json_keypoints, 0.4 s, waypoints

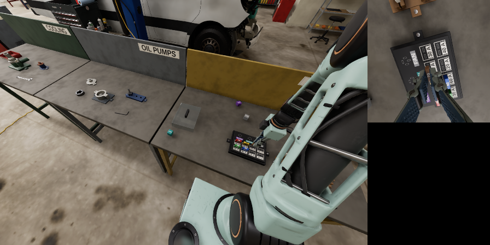R 414 -78 81, 0 0 -100, -100 -2 0, 7. Base. Camera -13 164 677, 53 23 -81, 40 -92 0
{"arm": {"points": [414.1, -77.9, 200.9, 427.3, -77.9, 80.8, 399.8, -78.3, 80.9]}, "base": [0.0, 0.0, 0.000]}

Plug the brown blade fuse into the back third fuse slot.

{"arm": {"points": [412.8, -77.5, 195.8, 422.3, -77.7, 75.8, 402.3, -78.0, 75.9]}, "base": [0.0, 0.1, 0.000]}
